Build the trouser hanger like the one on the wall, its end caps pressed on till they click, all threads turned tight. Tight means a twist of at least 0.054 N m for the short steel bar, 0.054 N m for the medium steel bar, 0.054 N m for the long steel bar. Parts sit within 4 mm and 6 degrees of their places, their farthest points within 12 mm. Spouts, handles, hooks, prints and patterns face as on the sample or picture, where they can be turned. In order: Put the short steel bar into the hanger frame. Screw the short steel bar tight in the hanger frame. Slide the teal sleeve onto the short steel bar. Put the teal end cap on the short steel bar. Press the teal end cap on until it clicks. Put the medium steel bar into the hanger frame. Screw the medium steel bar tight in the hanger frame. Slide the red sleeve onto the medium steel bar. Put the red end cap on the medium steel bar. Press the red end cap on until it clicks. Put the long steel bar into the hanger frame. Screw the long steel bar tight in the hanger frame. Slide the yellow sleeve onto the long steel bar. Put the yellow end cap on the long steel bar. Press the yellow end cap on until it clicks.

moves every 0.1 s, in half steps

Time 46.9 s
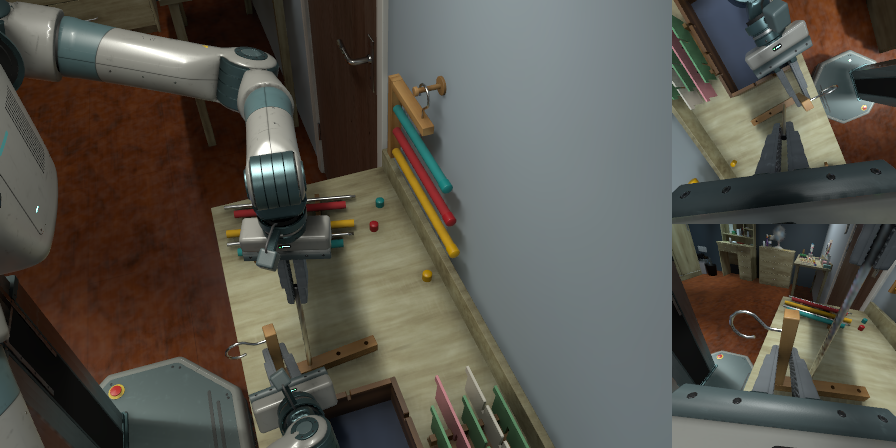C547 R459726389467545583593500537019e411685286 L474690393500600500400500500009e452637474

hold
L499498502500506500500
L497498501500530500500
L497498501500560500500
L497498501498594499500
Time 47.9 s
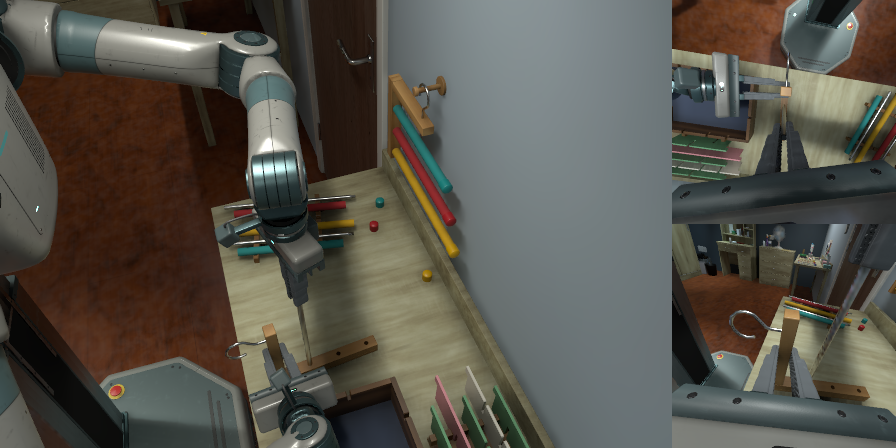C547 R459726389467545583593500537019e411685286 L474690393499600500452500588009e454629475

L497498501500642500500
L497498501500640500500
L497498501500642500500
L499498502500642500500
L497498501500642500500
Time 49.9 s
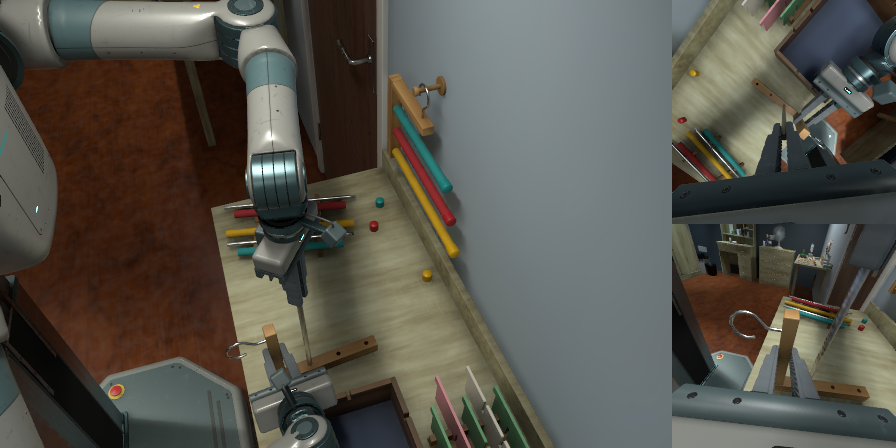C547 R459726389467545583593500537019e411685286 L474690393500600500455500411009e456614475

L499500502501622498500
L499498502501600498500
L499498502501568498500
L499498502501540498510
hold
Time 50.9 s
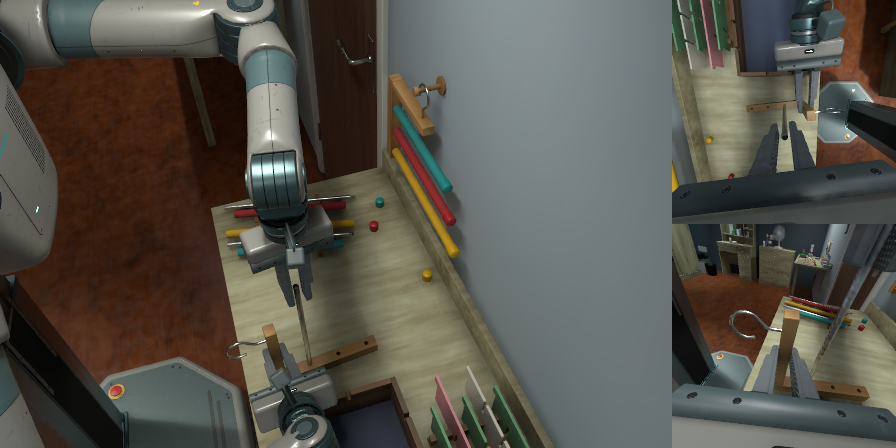C547 R459726389467545583593500537019e411685286 L474690393500600500409500459019e456613475

L497500501498406499500
L497498503498382499500
L497498501500366500500
L497498501500360500500
L497498501500358500500
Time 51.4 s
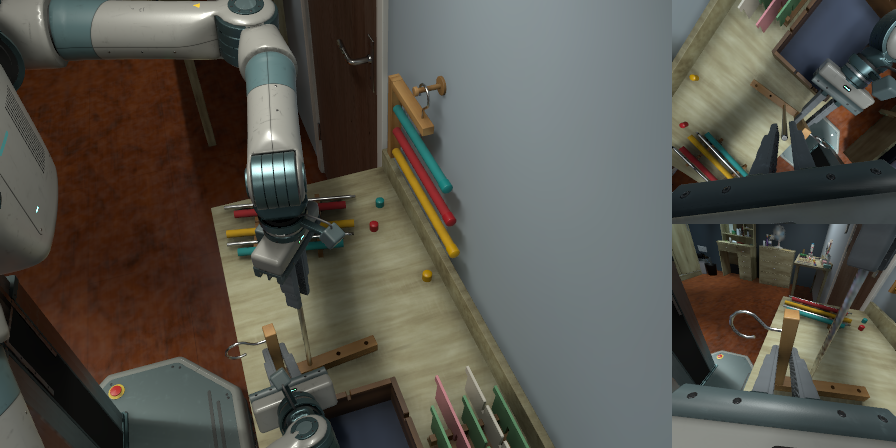C547 R459726389467545583593500537019e411685286 L474691393500600500470500405019e456614476

L497498501500360500500e498518499
L497498503500360500500
L497498501500360500500
L497498501500358500500
L497498501501358498500
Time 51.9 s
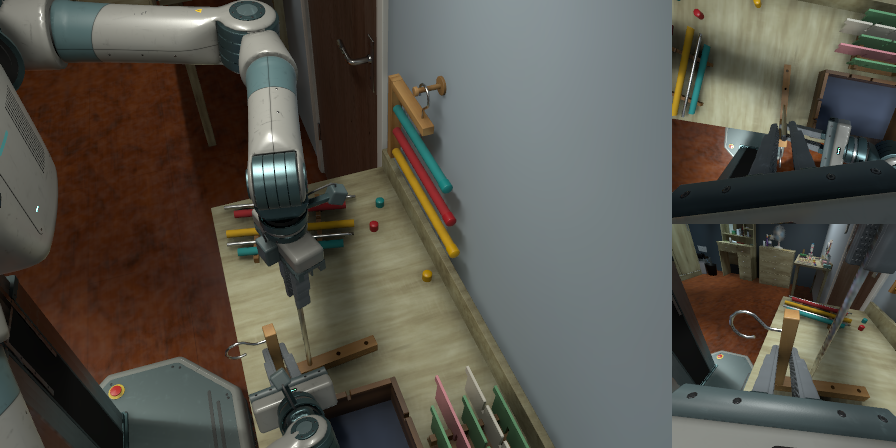C547 R459726389467545583593500537019e411685286 L474690393500600500566501424019e456617476

L497498501501360498500
L497498501501360498500
L496498501498360499500
L496498501498358499500
L497498501498358499500e496528499
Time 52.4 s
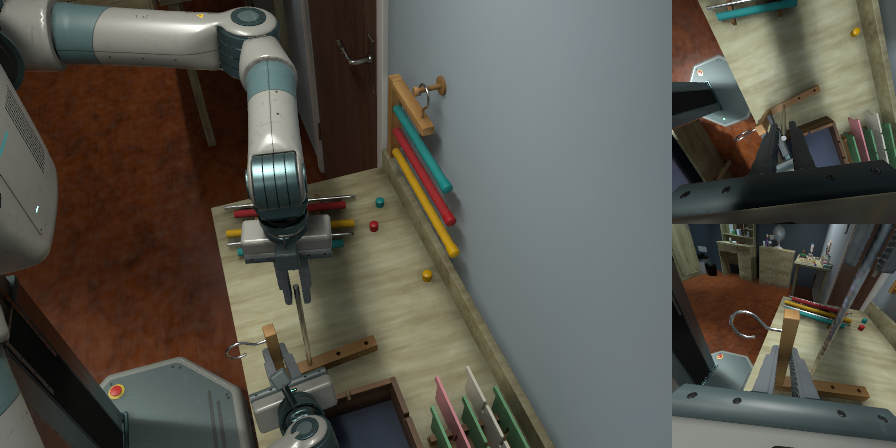C547 R459726389467545583593500537019e411685286 L474690393500600500599500516019e455620476

L497498501500358500500
L497500501500360500500
L497498501501360498500
L497498501501360498500
L497498501500360500500
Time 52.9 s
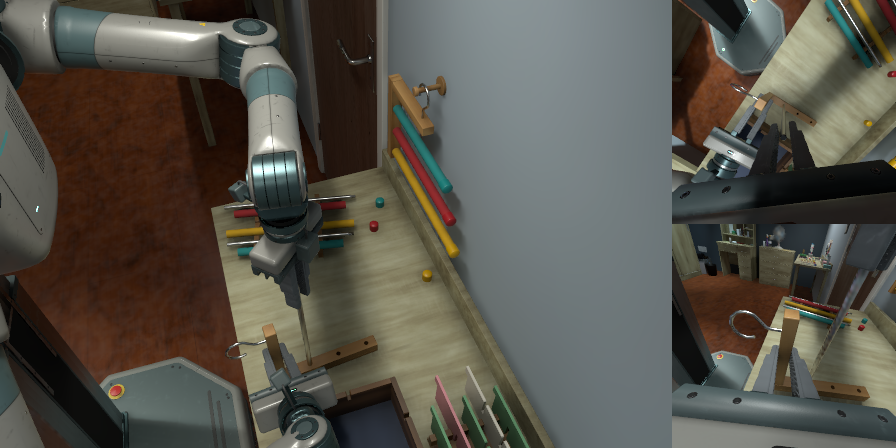C547 R459726389467545583593500537019e411685286 L474690393500600500538500593019e454625476

L497498501500358500500
L497498503500358500500
L497498501501358498500
L497498501501360498500
L497498501501360498500
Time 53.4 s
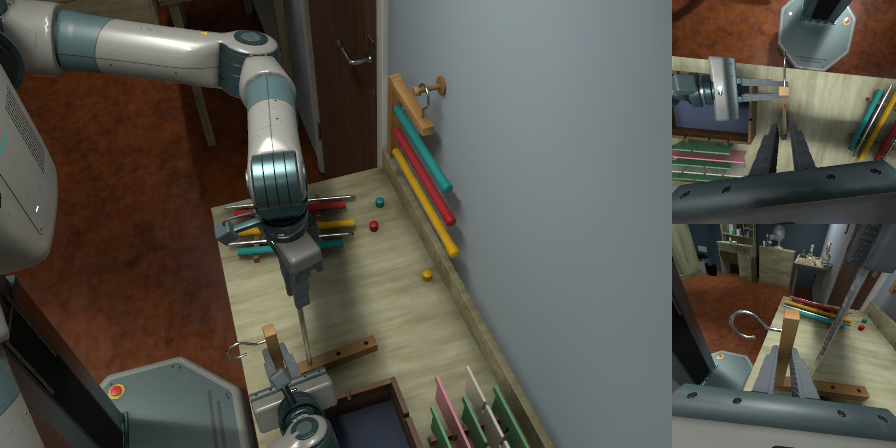C547 R459726389467545583593500537019e411685286 L474690393500600500440500580019e453630475

L497498501500364500500
L497500501500380500500
L497498501500402500500
L496500501500438500500
L497498501
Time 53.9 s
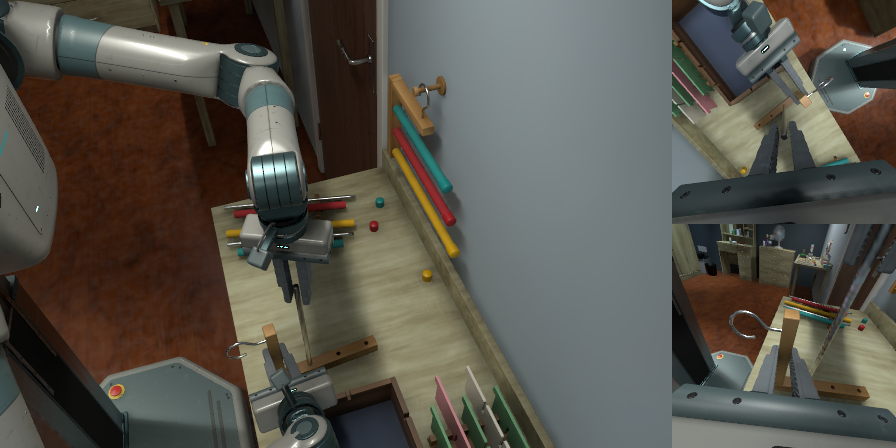C547 R459726389467545583593500537019e411685286 L474691393500600500401500512019e452635474

hold
hold
hold
L497498501500500500481
hold
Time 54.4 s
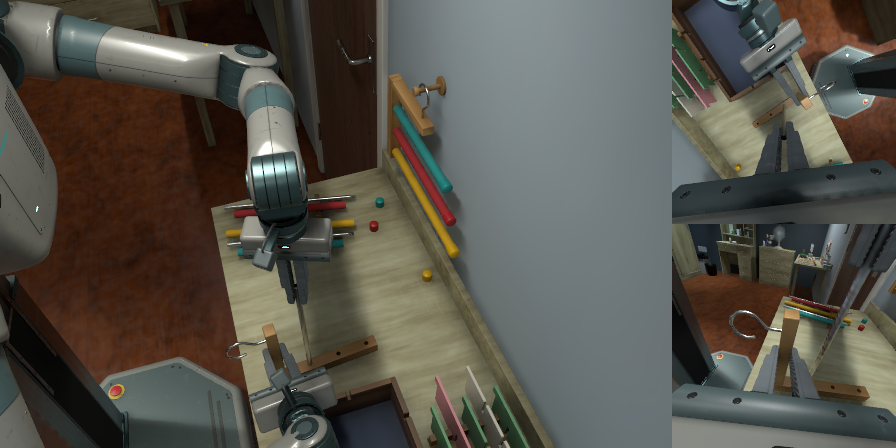C547 R459726389467545583593500537019e411685286 L474691393500600500400500508009e452636474

hold
hold
L497498501501506498500
L497498501501530498500
L497498501500560500500
L499498502500592500500
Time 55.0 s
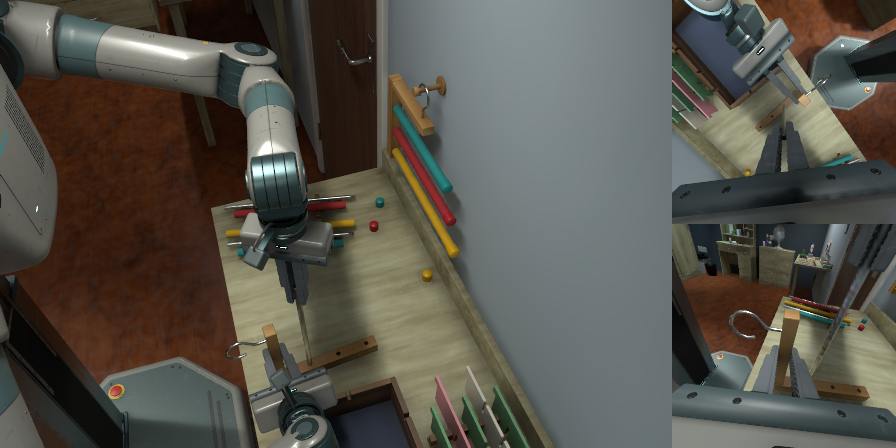C547 R459726389467545583593500537019e411685286 L474691393500600500404500528009e452635474

L499498502500616500500
L497498501498630499500
L497498503498636499500
L497498501498638499500
L497498501500638500500
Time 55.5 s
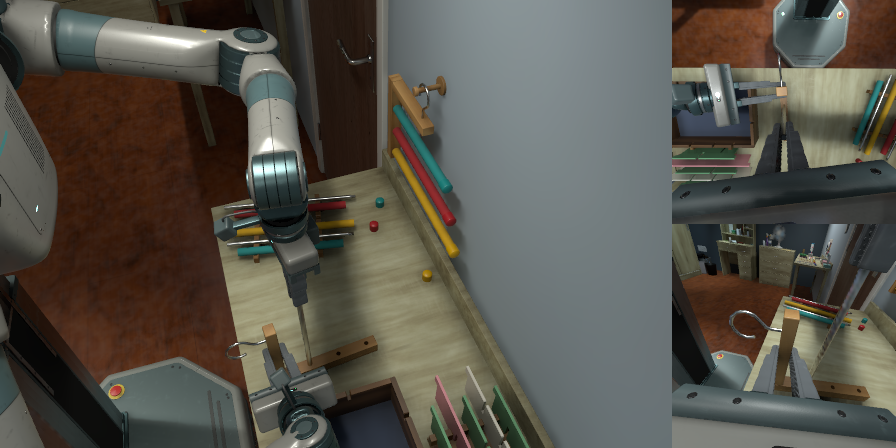C547 R459726389467545583593500537019e411685286 L474691393499600500466500594009e454629475

L497498501500638500500
L497498501500638500500e503486499
L497498501500638500500
L497498501500638500500
L497498501500638500500
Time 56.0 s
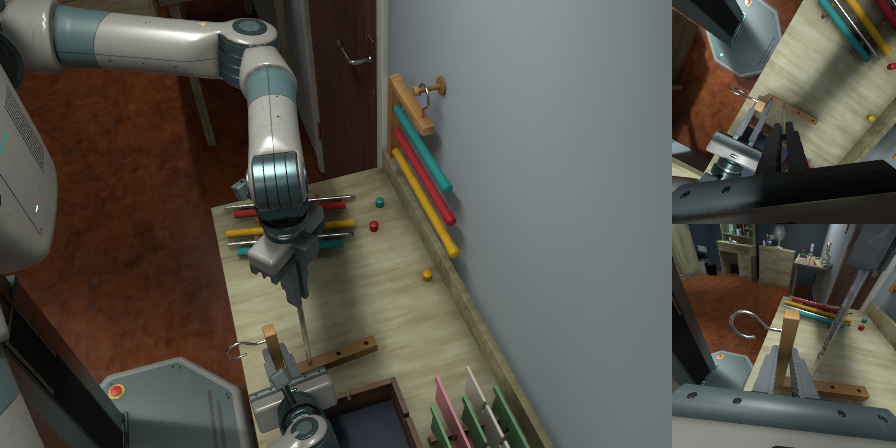C547 R459726389467545583593500537019e411685286 L474691393499600500561500579009e455625475

L497498501500638500500
L497498503500638500500
L499498504500638500500
L499498504500638500500
L499498502500638500500
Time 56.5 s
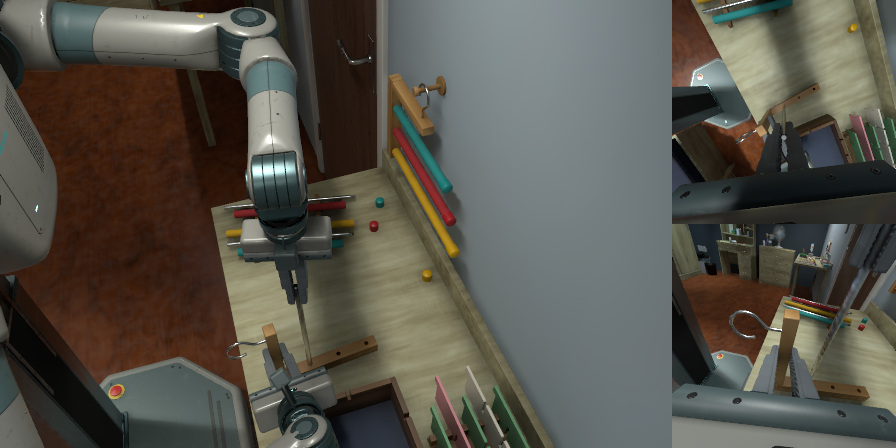C547 R459726389467545583593500537019e411685286 L474691393500600500600500491009e455620476

L499498502500638500500
L499498502500638500500
L499498502500638500500
L499498502500638500500
L499498502500638500500
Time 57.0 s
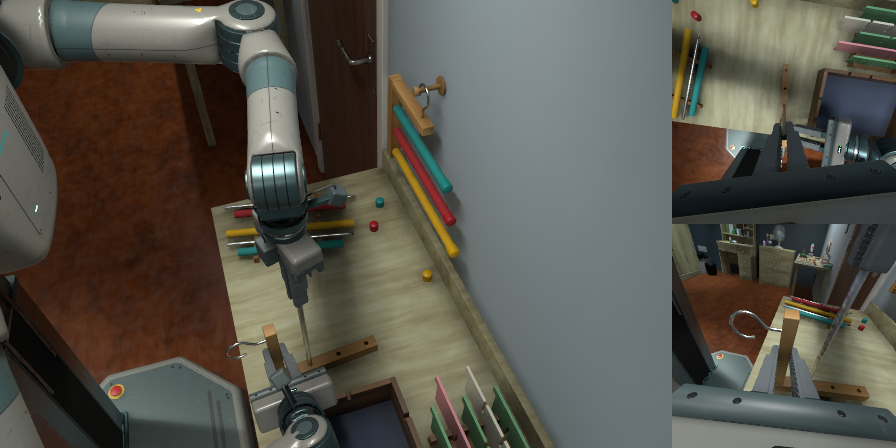C547 R459726389467545583593500537019e411685286 L474691393500600500547500412009e456617476

L499498502500638500500
L499498502500638500500
L497498501500636500500
L496498501500620500500
L495498503500598500500
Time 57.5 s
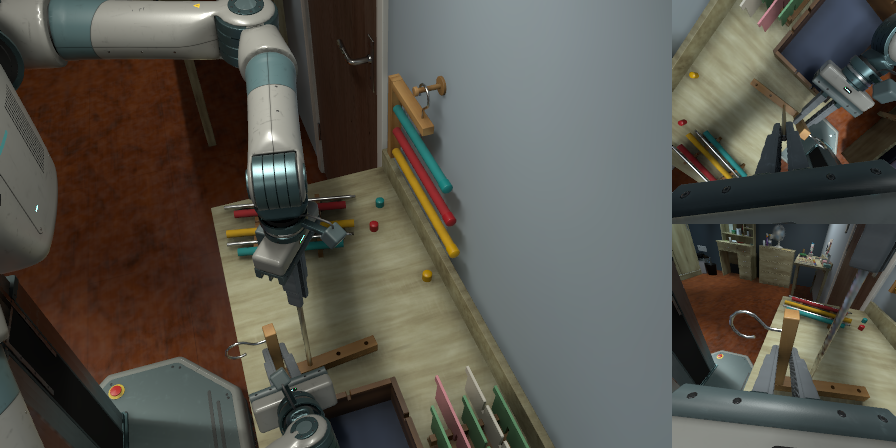C547 R459726389467545583593500537019e411685286 L474691393500600500456500410009e456614476

L497498503501566498500
L497498501501540498500
L499498502501520498500
hold
hold
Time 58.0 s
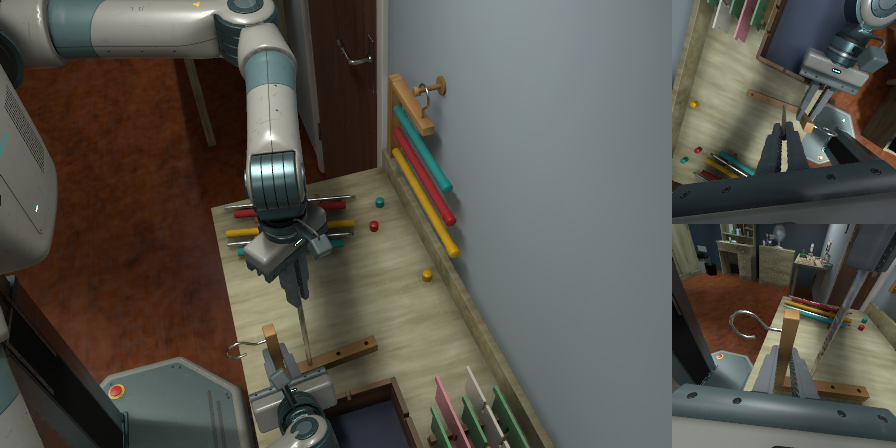C547 R459726389467545583593500537019e411685286 L474691393500600500436500423009e456613476

hold
L497498503500500500516
hold
L497498501
hold
hold
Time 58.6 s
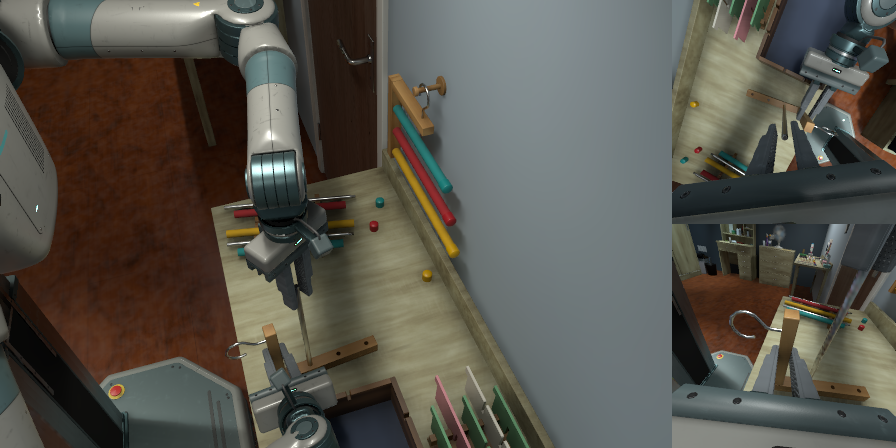C547 R459726389467545583593500537019e411685286 L474691393500600500436500423025e456613476

hold
L497492501
L497482501
L497464501500498500500
L497448503500496500500
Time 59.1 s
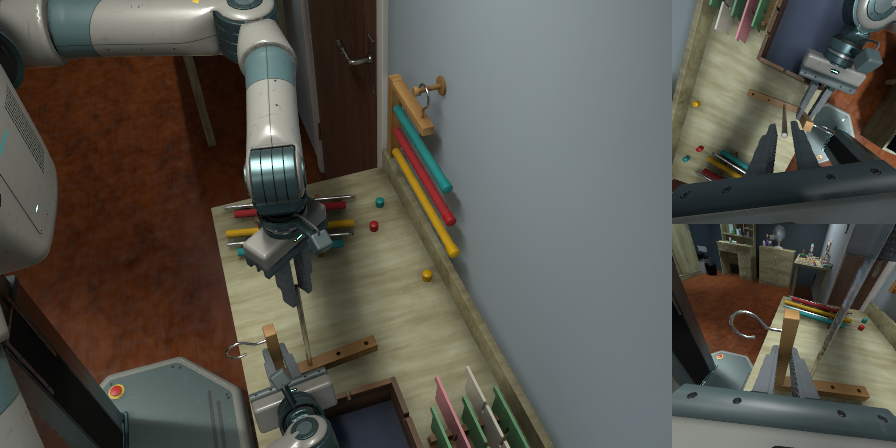C547 R459726389467545583593500537019e411685286 L474687393500600500436500423025e456612476

L495430509500494500500
L492422516501492498500
L492428531499490496500
L486446548499486496500
L483478570498482493500
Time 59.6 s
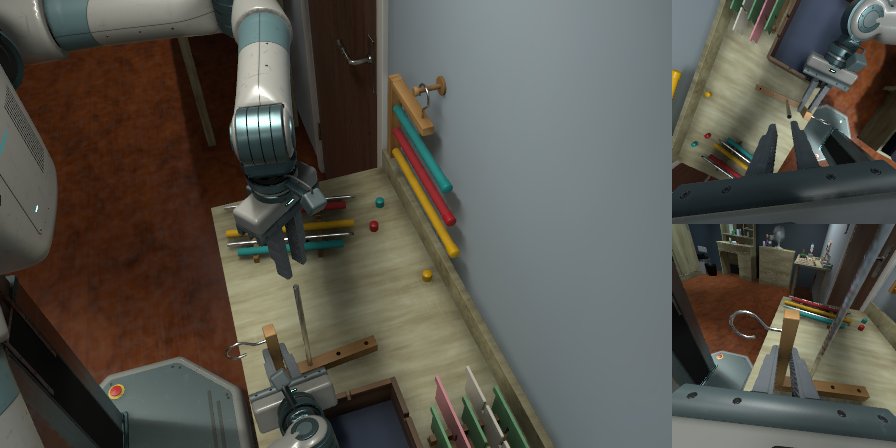C547 R459726389467545583593500537019e411685286 L473674398502600500442501419025e456603481

L479508586497478490500
L476542595497476490500
L475566597497476490500
L475584597497474490500
L476594595497474490500
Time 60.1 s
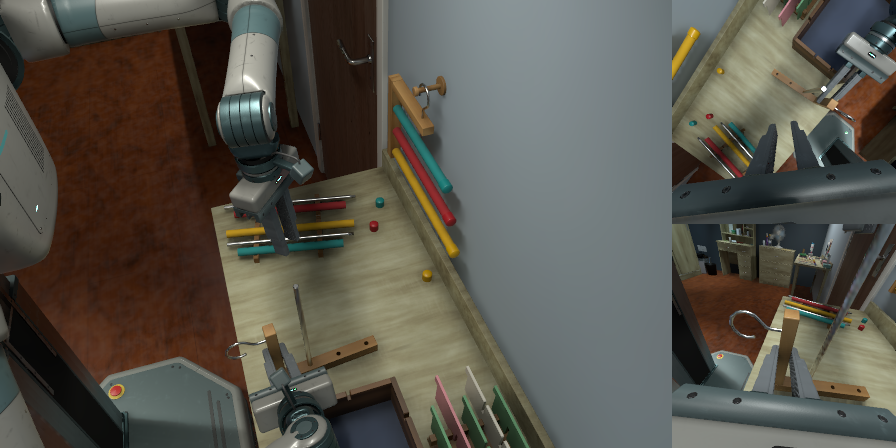C547 R459726389467545583593500537019e411684286 L469683416509600498455503411025e451608501

L474596595498472489500
L474596595498474489500
L474596595496474488500
L476596595495474490500
L475598597497472490500
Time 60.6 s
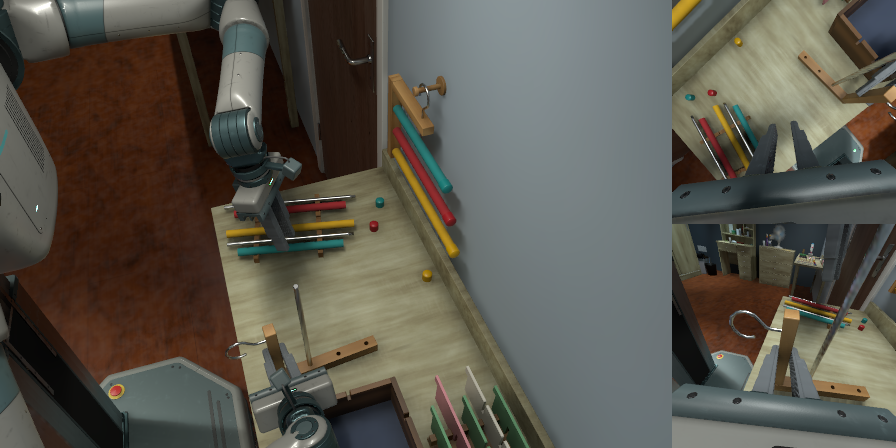C547 R459726389467545583593500537019e411685286 L465704435518598498474503404025e442622519

L476598595497472490500
L476598595498472489500
L476596595498474489500
L475592593498474489500
L476588589497476490500
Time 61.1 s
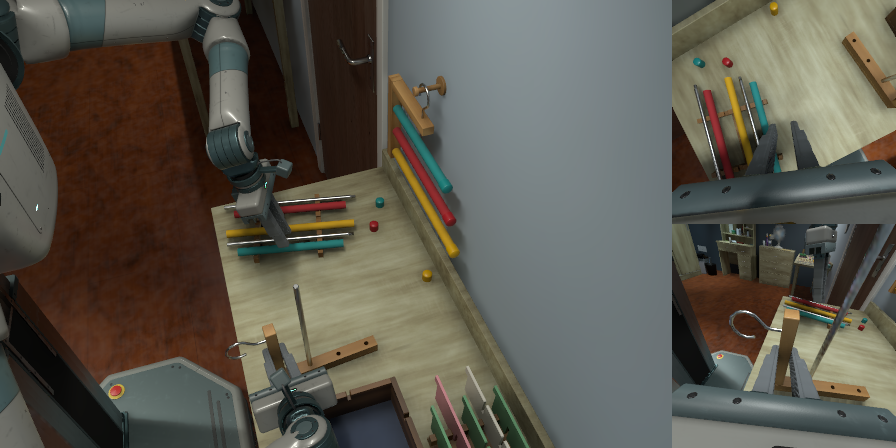C547 R459726389467545583593500537019e411684286 L460726457526597501496502400025e427636535

L480578578497478490500
L484564564498482493500
L488544547497486495500
L490528528499492497500
L495514515
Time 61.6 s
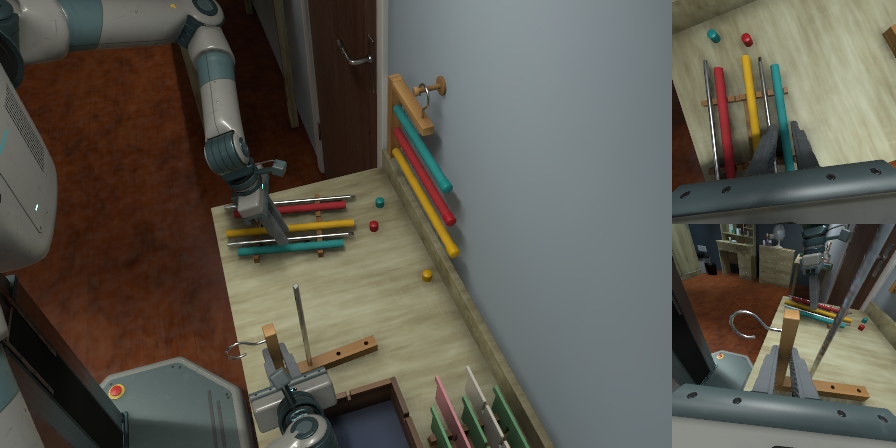C547 R459726389467545583593500537019e411684286 L457738468529596502507500400025e415644543

L496506507501498498500
hold
hold
hold
L502508501
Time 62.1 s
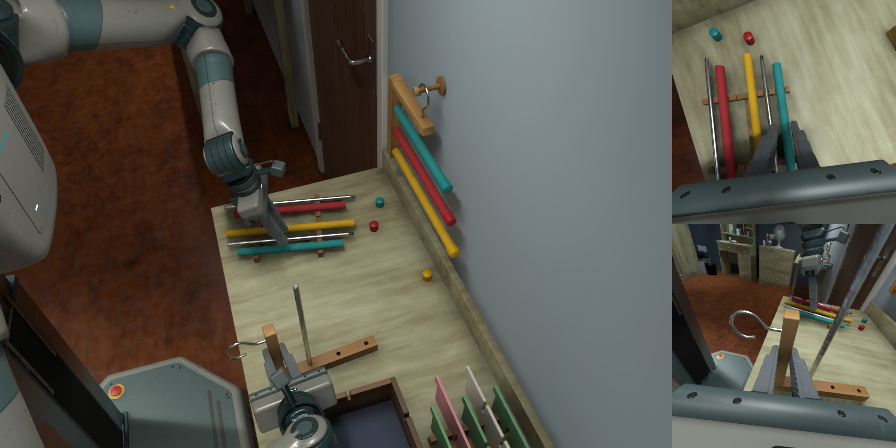C547 R459726389467545583593500537019e411684286 L457738469530595502507500400025e414644544

L504518499
L509532499
L511540499
L513544500
L512542502
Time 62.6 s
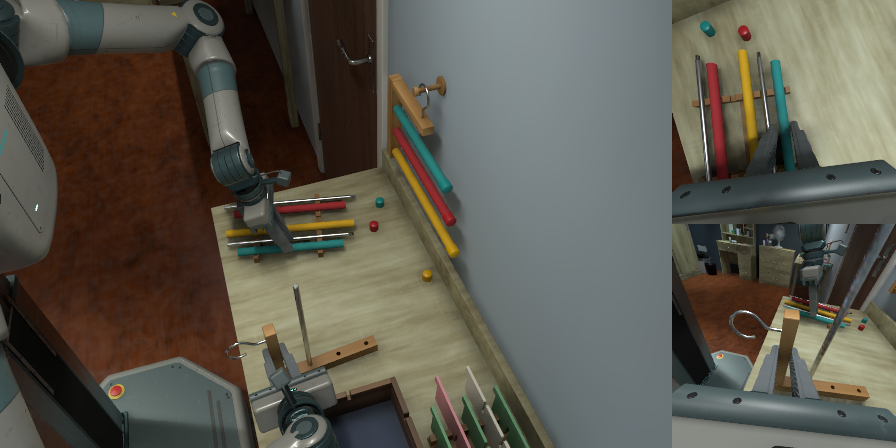C547 R459726389467545583593500537019e411684286 L459746469530595502507500400025e414648542

L510534501
L506524502
hold
L500504500
hold
L498500499500500500475
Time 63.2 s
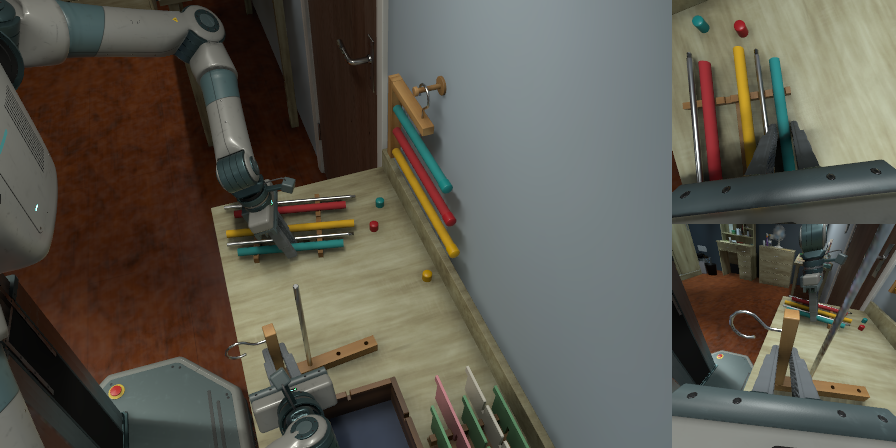C547 R459726389467545583593500537019e411684286 L461750469530595502507500400025e414650540

hold
hold
hold
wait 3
L499490502
L500482500
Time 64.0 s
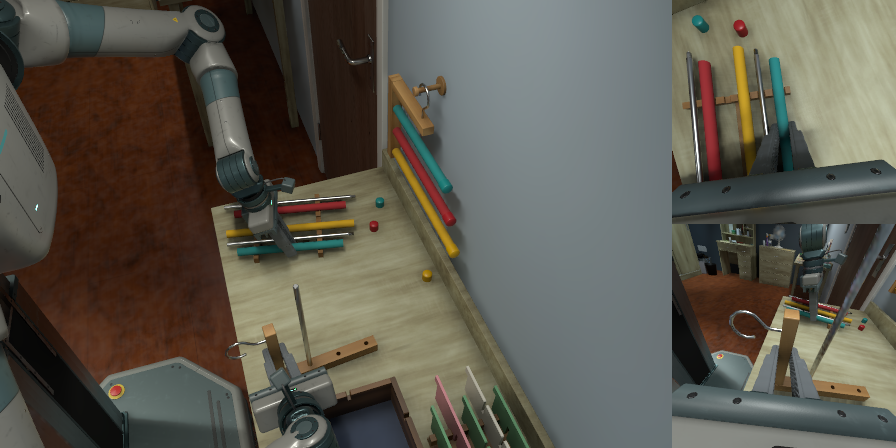C547 R459726389467545583593500537019e411685286 L461749469530595502507500400018e414650540

L499464496497498501500
L498450487494494506500
L500436475488488511500
L502426463483484518500
L502422450478480522500
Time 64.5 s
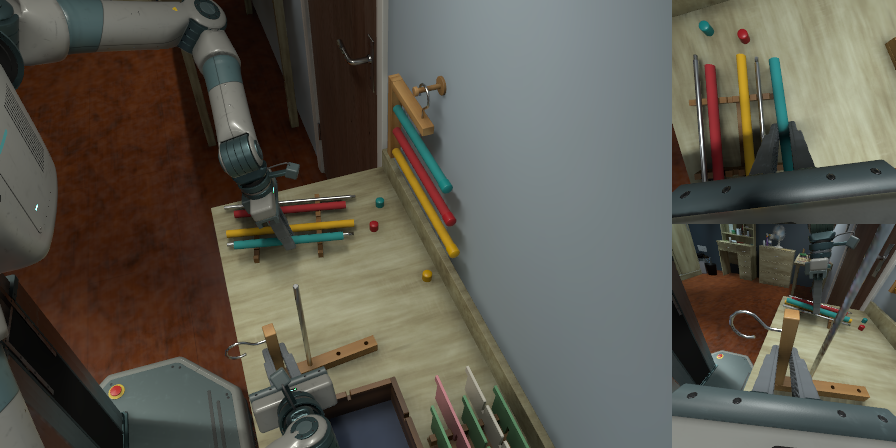C547 R459726389467545583593500537019e411684286 L461738464523597497514494401018e416645541

L504420440475476525500
L505422436471474528500
L505420434471474528500
L504420434471474528500
L505418434471474528500
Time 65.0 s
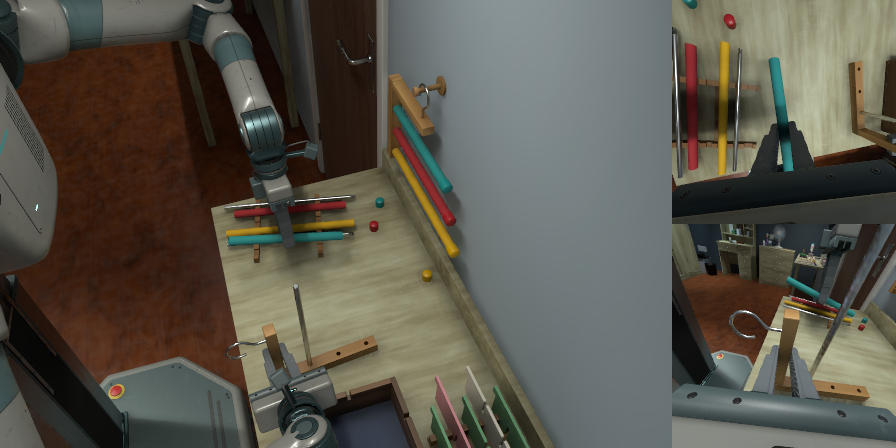C547 R459726389467545583593500537019e411684286 L462722451506598481535480409018e422638539

L505418434469474528500
L506418432469474528500
L506418432469474528500
L505416434471474528500
L507416435471472528500
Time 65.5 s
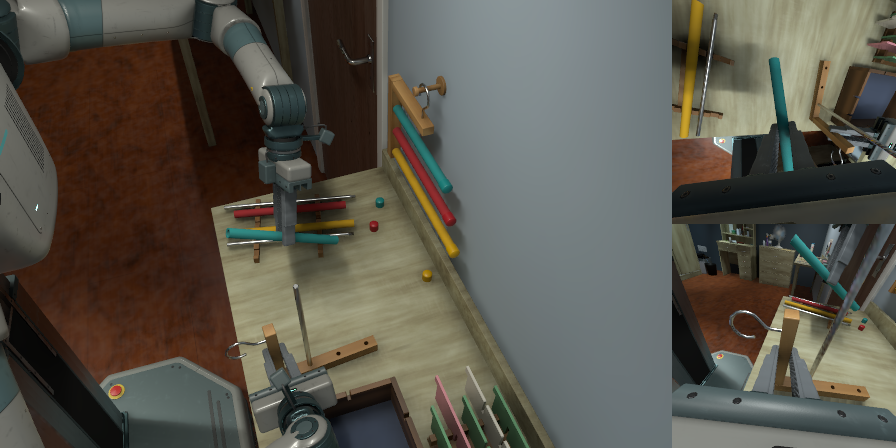C547 R459726389467545583593500537019e411684286 L464705437492591460557472423018e426636537

L507416435472472526500
L508416433470474526500
L508416433469474528500
L507414435469474528500e511502485
L509414436471472528500e511502485
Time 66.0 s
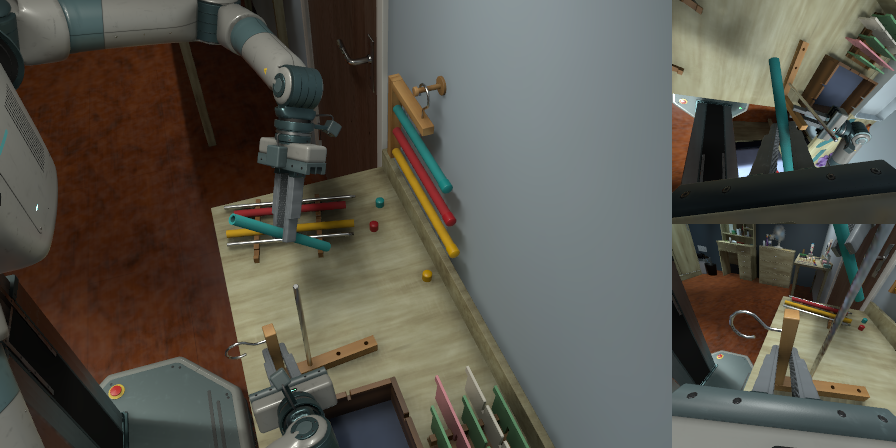C547 R459726389467545583593500537019e411684286 L466687423484579440576471442018e428636533

L509414436471474528500e511504485
L510414434469474528500
L509414436469474528500
L511412436469472528500
L511412436471472528500
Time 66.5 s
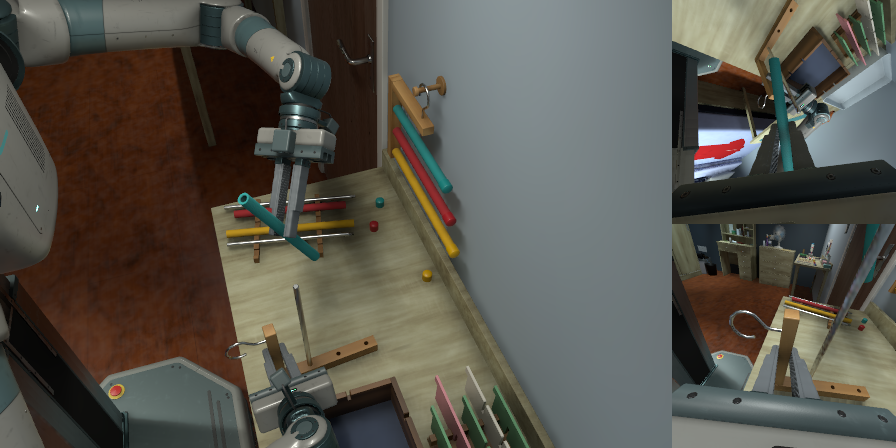C547 R459726389467545583593500537019e411685286 L469669409483561422591478464018e430637530

L513412437471472528500
L513412437470474526500
L514412439470474526500
L514416441470474526500
L512424445473476525500
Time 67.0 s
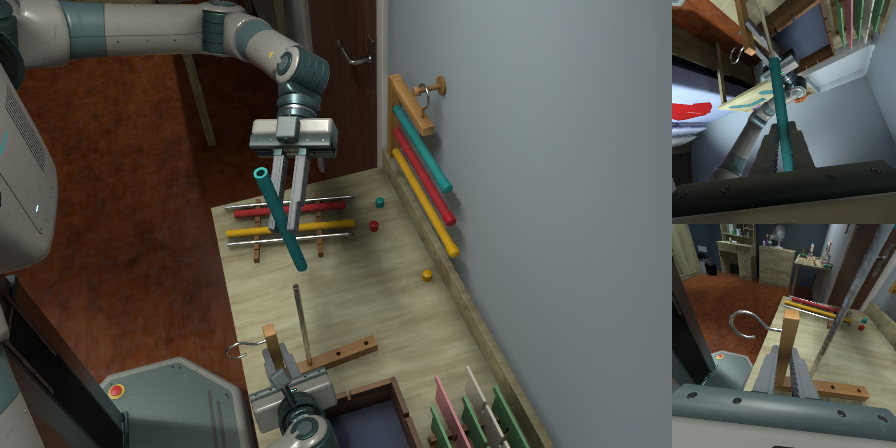C547 R459726389467545583593500537019e411685286 L472651396489541409599492485018e432640526

L509440455478480520500
L505458466482484515500
L503482480489490509500
L501498492e499508497
L499506497
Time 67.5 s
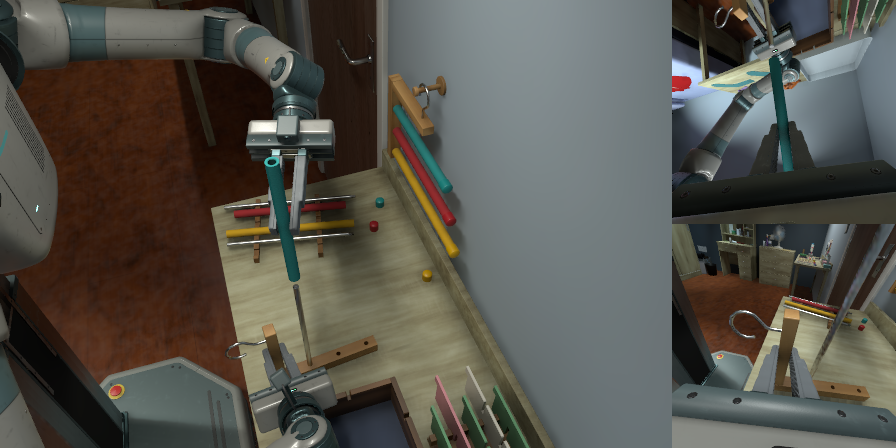C547 R459726389467545583593500537019e411685286 L474646390495531405600500494018e433642524

L497506501
hold
hold
hold
L497506501
L497512501
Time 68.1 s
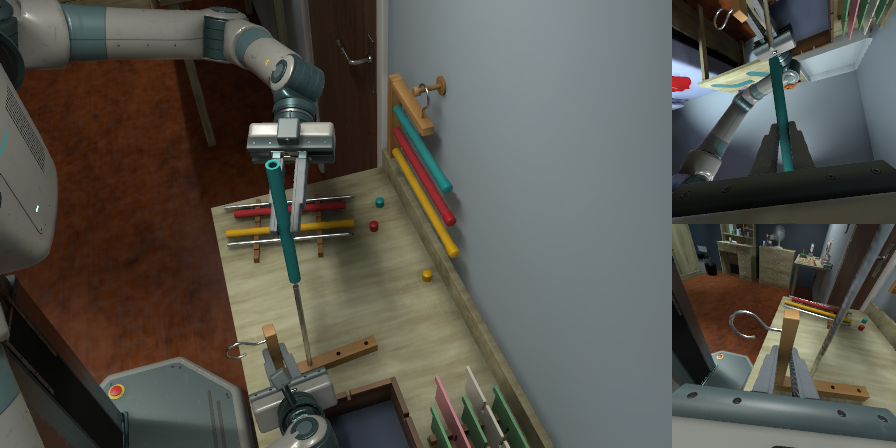C547 R459726389467545583593500537019e411685286 L474647390495531405600500494018e433642524

L496520501
L496522501
L496522501
L497520503
L497518503
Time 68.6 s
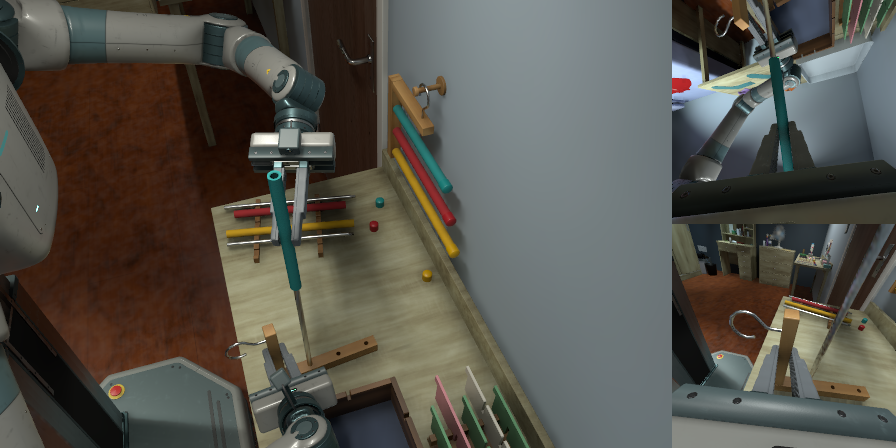C547 R459726389467545583593500537019e411685286 L474652390495531405600500494018e431645524

L497516503
L497514501
L497510501
L496506501
hold
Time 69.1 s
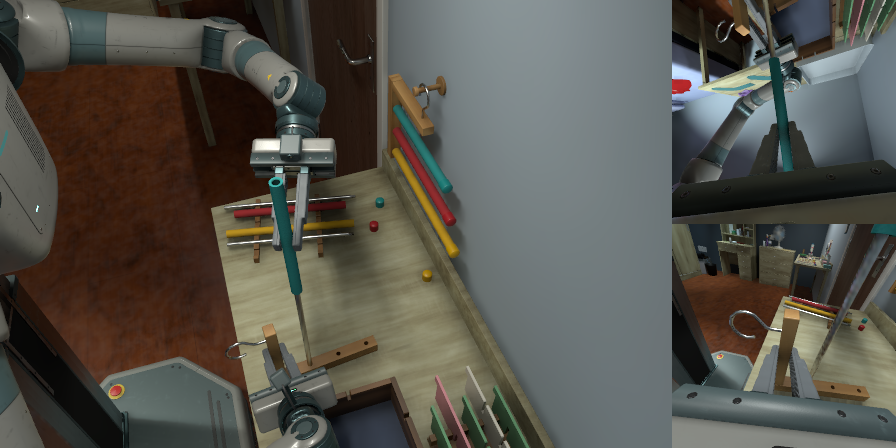C547 R459726389467545583593500537019e411685286 L474654390495531405600500494018e431647524

hold
L497498501
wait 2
L497502501
L497512501
L497532501
L497554503
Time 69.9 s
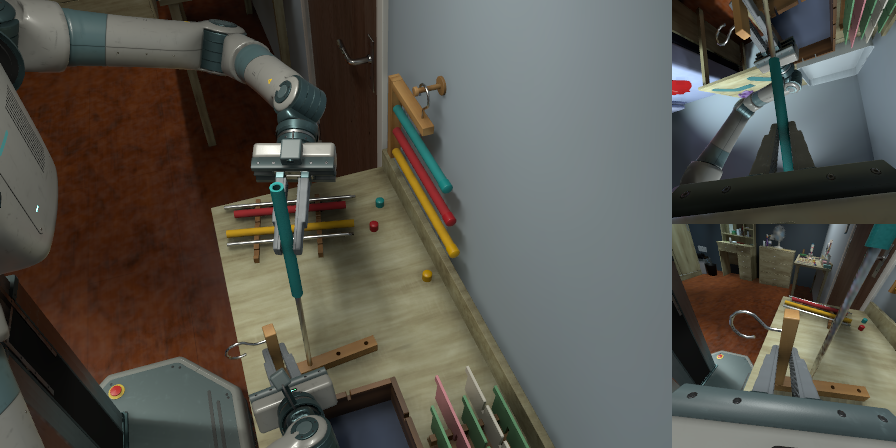C547 R459726389467545583593500537019e411685286 L474658390495531405600500494018e430649523

L497578503
L497598503
L496610501
L496616501
L496616501
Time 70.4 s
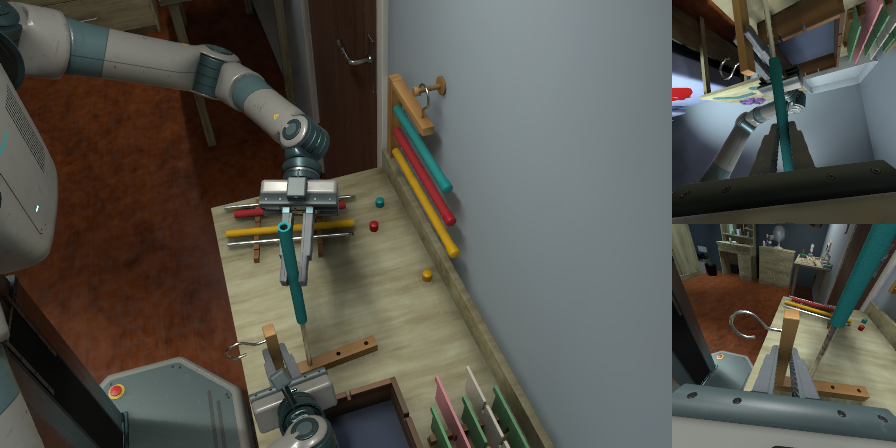C547 R459726389467545583593500537019e411685286 L474676390494531405600500494018e424661520

L497618503
L497618503
L497618503
L496614501
L496608501
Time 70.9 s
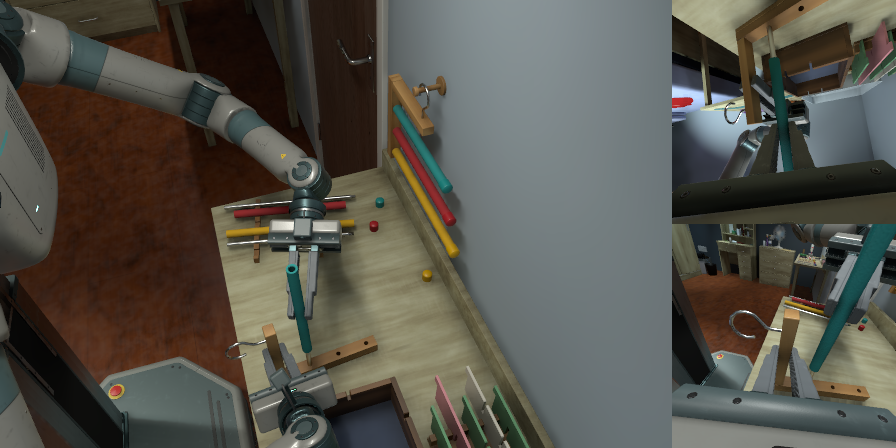C547 R459726389467545583593500537019e411685286 L474704390494530405600500494018e417675514

L496592501
L497574501e487524475
L497548501
L497528501502500501516
hold
